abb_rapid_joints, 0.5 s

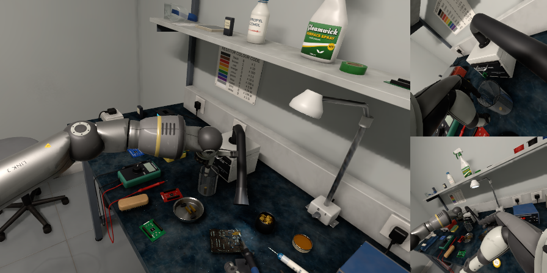R joints 81 65 -3 131 -77 70 -96, 519 -162 356, -4 90 -44, 100 4 -2, 81, tips 13 -10 103, 18 89 104, 3 90 105, -11 90 102, -24 88 86. L joints 132 20 -111 51 -107 81 -94, 864 243 124, 0 1 -100, -59 -81 -1, 22, tips 12 -15 104, 13 -63 105, 6 -37 62, -8 -34 55, -18 -33 49. Torso joints 142. Camera 410 -266 646, 56 66 -50, 80 -60 10
T_ROB_R: MoveAbsJ [80.8,65.2,-2.9,131.1,-76.5,70.0,-96.3], vmax, fine, tool0;
T_ROB_R: g_MoveTo 80.6;
T_ROB_R: Set_thumb [12.5,-10.3,103.3];
T_ROB_R: Set_index [17.8,89.0,104.3];
T_ROB_R: Set_middle [3.3,89.6,105.3];
T_ROB_R: Set_ring [-10.6,89.9,102.2];
T_ROB_R: Set_little [-23.7,87.8,85.8];
T_ROB_L: MoveAbsJ [132.4,20.5,-111.3,50.6,-107.4,80.8,-94.2], vmax, fine, tool0;
T_ROB_L: g_MoveTo 21.7;
T_ROB_L: Set_thumb [12.2,-15.4,104.4];
T_ROB_L: Set_index [12.7,-62.9,105.4];
T_ROB_L: Set_middle [5.6,-36.5,62.2];
T_ROB_L: Set_ring [-8.3,-33.9,55.2];
T_ROB_L: Set_little [-18.2,-33.5,49.3];
Set_torso [141.6];

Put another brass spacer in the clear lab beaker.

T_ROB_R: MoveAbsJ [80.7,65.2,-3.0,131.1,-76.6,69.9,-96.4], vmax, fine, tool0;
T_ROB_L: MoveAbsJ [132.2,19.1,-114.0,59.8,-103.7,94.7,-66.1], vmax, fine, tool0;
T_ROB_L: g_MoveTo 22.0;
T_ROB_L: Set_thumb [12.4,-15.1,104.4];
T_ROB_L: Set_index [12.8,-63.1,105.4];
T_ROB_L: Set_middle [5.6,-36.6,61.5];
T_ROB_L: Set_ring [-8.3,-34.0,54.5];
T_ROB_L: Set_little [-17.7,-33.5,48.9];
